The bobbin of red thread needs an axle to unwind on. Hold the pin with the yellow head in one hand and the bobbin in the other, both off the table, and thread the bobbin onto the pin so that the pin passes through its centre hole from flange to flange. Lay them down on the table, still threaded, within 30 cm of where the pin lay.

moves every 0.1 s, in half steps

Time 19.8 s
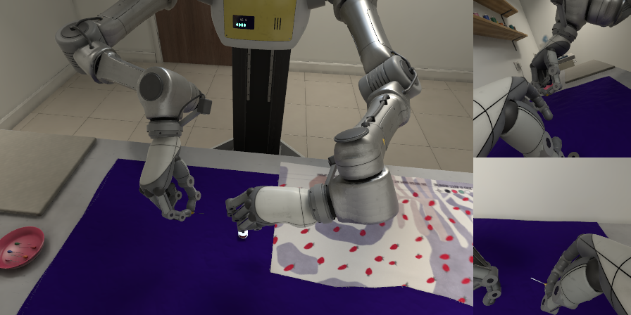C542 R477617340542589482451506413000t519544623i520558624m507548569r489545562e406576436 L504623341458588524591540512017t516473622i518426623m507453580r489456571e587586407

R494498504 L492522516476512472500
L492522514476512472500
L492522514478514472500
L492520512478514472500e484480492
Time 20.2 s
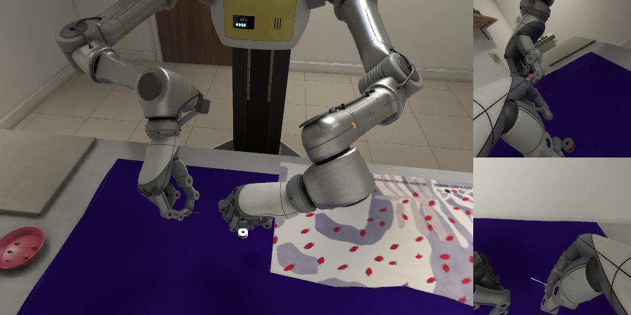C542 R477617340542589482451506413000t519544623i520558624m507548569r489545562e406576437 L504628343479597512598521498017t516473622i518426623m507453580r489456571e586584407

L492520510480510474500
L496516508484508480500
L498512506488508486500
L500508506492506490500
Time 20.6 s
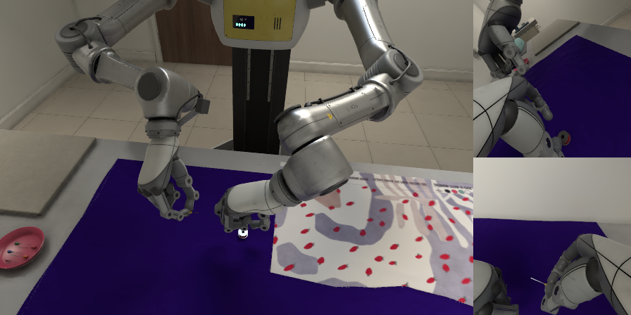C542 R477617340542589482451506413000t519544623i520558624m507548569r489545562e406576437 L503632343493600502599507490017t516473622i518426623m507453580r489456571e585582406

L500504504496502494500
L500500502498500498500
hold
hold
L502510504
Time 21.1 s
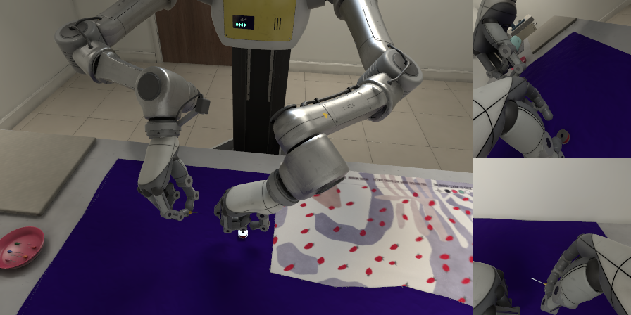C542 R477617340542589482451506413000t519544623i520558624m507548569r489545562e406576437 L503633343495600501599505490017t516473622i518426623m507453580r489456571e584582406

L502522504
L500528502
L500524502
L500518502
